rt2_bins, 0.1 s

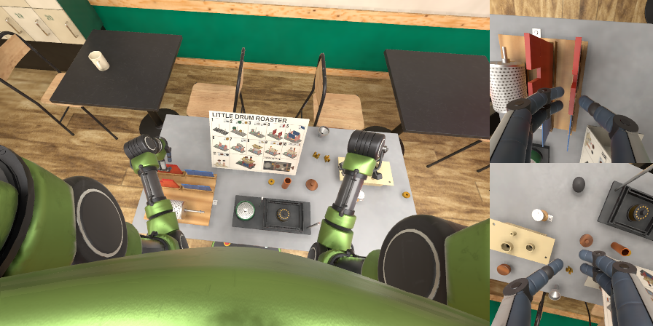R 421 -360 243, 0 0 -100, -39 92 0, 23, tips 0 -21 145, 12 20 146, -12 20 147. L 421 377 131, -11 0 -99, 99 -1 -11, 21, tips 0 20 145, 12 -19 146, -12 -19 146. Base. Camera 92 6 957, 40 4 -91, 10 -100 0

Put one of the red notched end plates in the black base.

0 128 128 128 128 128 128 208 128 128 128 128 128 128 128 128 128 128 128 125 128 128 128 211 128 128 128 128 128 128 128 128 128 128 128 128
